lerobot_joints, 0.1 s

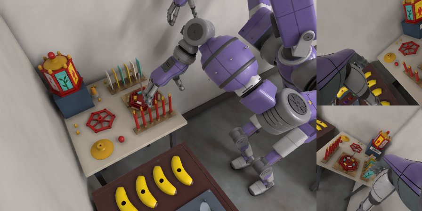R joints 79 128 -16 115 123 -69 12, 357 -399 1115, 0 0 -100, 100 0 0, 96, tips 15 -12 123, 21 106 124, 4 106 125, -13 107 122. L joints 143 12 -70 74 -112 100 -123, 605 -7 1113, 0 0 -100, -100 0 0, 96, tips 15 12 123, 21 -106 124, 4 -106 125, -13 -107 122. Torso joints 294. Base. Camera 762 478 1632, -17 -64 -75, -93 35 -8
{"right_j1.pos": 78.5, "right_j2.pos": 127.7, "right_j3.pos": -15.9, "right_j4.pos": 115.2, "right_j5.pos": 122.6, "right_j6.pos": -69.4, "right_j7.pos": 11.5, "right_grip.pos": 100, "right_thumb_x.pos": 14.9, "right_thumb_y.pos": -12.0, "right_thumb_z.pos": 123.1, "right_index_x.pos": 21.1, "right_index_y.pos": 105.6, "right_index_z.pos": 124.3, "right_middle_x.pos": 3.9, "right_middle_y.pos": 106.3, "right_middle_z.pos": 125.3, "right_ring_x.pos": -12.6, "right_ring_y.pos": 106.7, "right_ring_z.pos": 121.6, "left_j1.pos": 143.3, "left_j2.pos": 12.1, "left_j3.pos": -69.5, "left_j4.pos": 73.8, "left_j5.pos": -112.2, "left_j6.pos": 100.0, "left_j7.pos": -123.4, "left_grip.pos": 100, "left_thumb_x.pos": 15.0, "left_thumb_y.pos": 12.0, "left_thumb_z.pos": 123.1, "left_index_x.pos": 21.1, "left_index_y.pos": -105.7, "left_index_z.pos": 124.2, "left_middle_x.pos": 3.9, "left_middle_y.pos": -106.2, "left_middle_z.pos": 125.3, "left_ring_x.pos": -12.6, "left_ring_y.pos": -106.9, "left_ring_z.pos": 121.5, "t1.pos": 294.2, "forward.pos": 0.0, "left.pos": 0.0, "turn_left.pos": 0.0}

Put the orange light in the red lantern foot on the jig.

{"right_j1.pos": 78.3, "right_j2.pos": 127.5, "right_j3.pos": -15.9, "right_j4.pos": 115.1, "right_j5.pos": 122.6, "right_j6.pos": -69.3, "right_j7.pos": 11.4, "right_grip.pos": 100, "right_thumb_x.pos": 14.9, "right_thumb_y.pos": -12.0, "right_thumb_z.pos": 123.1, "right_index_x.pos": 21.1, "right_index_y.pos": 105.6, "right_index_z.pos": 124.3, "right_middle_x.pos": 3.9, "right_middle_y.pos": 106.3, "right_middle_z.pos": 125.3, "right_ring_x.pos": -12.6, "right_ring_y.pos": 106.7, "right_ring_z.pos": 121.6, "left_j1.pos": 143.3, "left_j2.pos": 11.9, "left_j3.pos": -69.6, "left_j4.pos": 73.5, "left_j5.pos": -112.3, "left_j6.pos": 99.9, "left_j7.pos": -123.6, "left_grip.pos": 100, "left_thumb_x.pos": 15.0, "left_thumb_y.pos": 12.0, "left_thumb_z.pos": 123.1, "left_index_x.pos": 21.1, "left_index_y.pos": -105.7, "left_index_z.pos": 124.2, "left_middle_x.pos": 3.9, "left_middle_y.pos": -106.2, "left_middle_z.pos": 125.3, "left_ring_x.pos": -12.6, "left_ring_y.pos": -106.9, "left_ring_z.pos": 121.5, "t1.pos": 294.2, "forward.pos": 1.0, "left.pos": -1.0, "turn_left.pos": 0.2}
